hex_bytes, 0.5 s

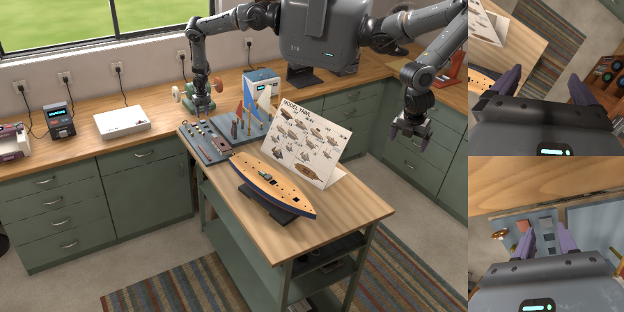R -177 1160 1911, 0 100 -1, 89 0 45, 44. L 606 778 1103, 20 94 28, 77 3 -64, 94. Base. Camera 1237, 0 61 79, 100 0 0

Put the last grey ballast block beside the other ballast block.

807805929800800800877800800800800800800000800800800
